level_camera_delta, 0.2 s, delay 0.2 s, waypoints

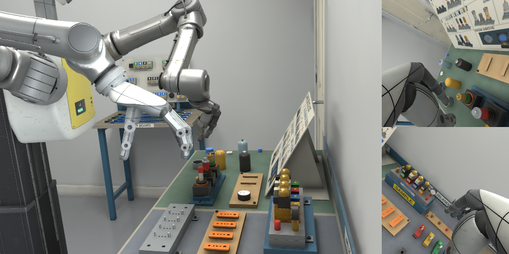R -90 229 759, 0 100 0, 100 0 -8, 104, tips 9 -10 133, 25 112 135, 7 113 135, -11 113 131. L 16 343 1268, -30 92 24, -60 1 -80, 9, tips 16 -33 134, 16 -69 135, 7 -48 79, -11 -43 71. Base. Camera 535, -2 24 97, 100 8 0

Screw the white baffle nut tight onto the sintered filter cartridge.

R500500500500500500500 Lt500500500i500500500m500501501r500500500 B499504506
